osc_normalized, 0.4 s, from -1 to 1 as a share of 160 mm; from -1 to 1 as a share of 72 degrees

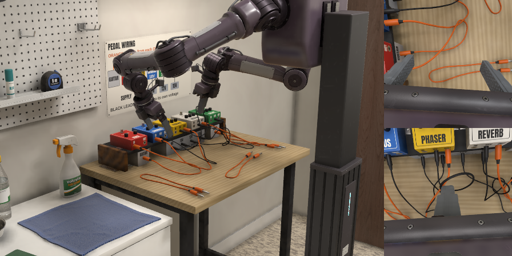R 490 -25 188, 31 0 -95, 1 -100 0, 0. L 445 265 182, -10 -46 -88, -98 21 0, 110. Base. Camera -833 1639 741, 61 -74 -28, -77 -64 1

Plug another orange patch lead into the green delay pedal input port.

[-0.037, -0.013, 0.001, 0.000, 0.000, 0.000, 0.99, 0.002, 0.000, -0.001, 0.000, 0.000, 0.000, -1.00, 0.000, 0.000, 0.000]
